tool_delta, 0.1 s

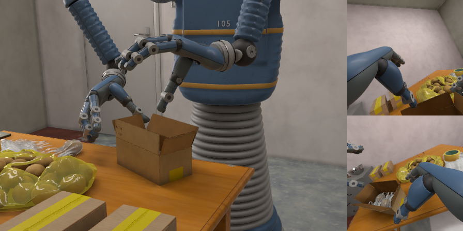R -182 345 1249, 50 60 -62, -78 0 -63, 154, tips 26 -17 196, 37 167 199, 7 168 200, -22 168 194. L -82 184 1061, -72 64 -28, 51 75 42, 154, tips 26 17 196, 37 -167 198, 7 -168 200, -22 -169 194. Camera 457, -1 25 97, 100 2 0

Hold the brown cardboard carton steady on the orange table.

R500500508t500500500 L500500500t500500500i500500500m500500500
